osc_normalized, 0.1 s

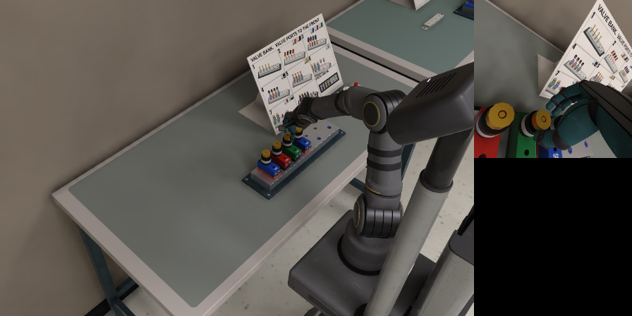R 480 -196 118, 1 0 -100, 81 -58 0, 34, tips 13 16 104, 20 63 105, 5 63 105. Base. Camera -177 755 1173, 48 -51 -71, -73 -68 0

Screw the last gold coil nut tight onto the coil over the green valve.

[0.000, 0.000, 0.000, 0.000, 0.000, 0.000, 0.14, 0.004, -0.009, -0.002, 0.000, 0.000, 0.000, 0.000, 0.000, 0.000, 0.000, 0.000, 0.000]
